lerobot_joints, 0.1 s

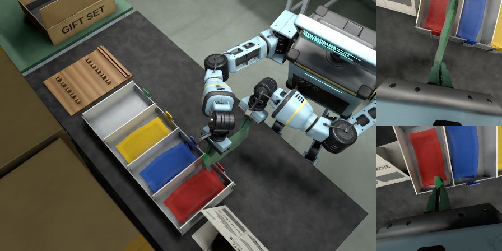R joints 116 26 -73 71 75 -101 53, 643 -203 208, 20 -5 -98, -21 -98 1, 6. L joints 120 -12 -80 81 70 -95 78, 473 -165 208, 40 -8 -91, -20 -98 0, 4. Torso joints 426. Base. Camera 1178 93 1479, -40 -30 -87, -60 80 0
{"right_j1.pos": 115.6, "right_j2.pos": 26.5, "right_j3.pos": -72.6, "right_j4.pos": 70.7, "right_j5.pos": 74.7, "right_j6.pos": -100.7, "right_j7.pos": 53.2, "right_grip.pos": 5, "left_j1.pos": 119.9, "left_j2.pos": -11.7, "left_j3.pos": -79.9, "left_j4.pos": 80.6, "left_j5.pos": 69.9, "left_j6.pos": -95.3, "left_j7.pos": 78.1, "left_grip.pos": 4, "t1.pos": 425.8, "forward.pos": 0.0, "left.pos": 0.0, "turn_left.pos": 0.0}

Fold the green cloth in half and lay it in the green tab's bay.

{"right_j1.pos": 115.6, "right_j2.pos": 26.4, "right_j3.pos": -72.6, "right_j4.pos": 70.7, "right_j5.pos": 74.7, "right_j6.pos": -100.7, "right_j7.pos": 53.2, "right_grip.pos": 6, "left_j1.pos": 119.9, "left_j2.pos": -11.6, "left_j3.pos": -79.8, "left_j4.pos": 80.6, "left_j5.pos": 69.9, "left_j6.pos": -95.3, "left_j7.pos": 78.1, "left_grip.pos": 2, "t1.pos": 425.8, "forward.pos": 3.7, "left.pos": -28.7, "turn_left.pos": -0.1}
